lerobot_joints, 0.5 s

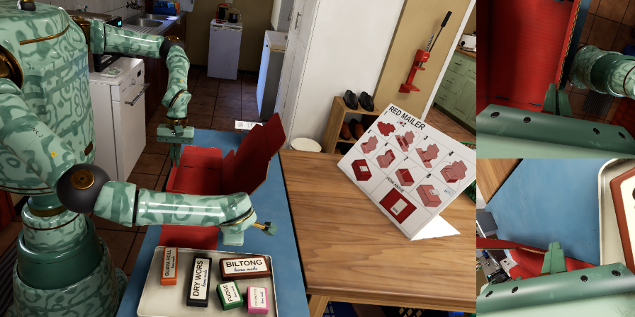R joints 61 30 -53 47 123 -88 28, 592 -218 38, 8 65 -76, 1 -76 -65, 0. L joints 88 26 -106 107 101 -76 14, 399 48 58, 2 -17 -99, -100 0 -2, 3. Torso joints 406. Base. Camera 522 -878 628, 8 86 -50, 99 -2 12
{"right_j1.pos": 61.0, "right_j2.pos": 29.7, "right_j3.pos": -53.5, "right_j4.pos": 46.9, "right_j5.pos": 123.3, "right_j6.pos": -88.0, "right_j7.pos": 28.3, "right_grip.pos": 0, "left_j1.pos": 88.3, "left_j2.pos": 26.0, "left_j3.pos": -106.1, "left_j4.pos": 107.2, "left_j5.pos": 100.5, "left_j6.pos": -75.9, "left_j7.pos": 14.5, "left_grip.pos": 2, "t1.pos": 406.0, "forward.pos": 0.0, "left.pos": 0.0, "turn_left.pos": 0.0}

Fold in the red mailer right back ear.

{"right_j1.pos": 58.1, "right_j2.pos": 31.3, "right_j3.pos": -54.4, "right_j4.pos": 57.1, "right_j5.pos": 118.3, "right_j6.pos": -81.9, "right_j7.pos": 33.7, "right_grip.pos": 0, "left_j1.pos": 87.5, "left_j2.pos": 25.8, "left_j3.pos": -106.3, "left_j4.pos": 106.5, "left_j5.pos": 99.9, "left_j6.pos": -75.5, "left_j7.pos": 14.3, "left_grip.pos": 0, "t1.pos": 405.6, "forward.pos": 0.0, "left.pos": 0.1, "turn_left.pos": 0.0}
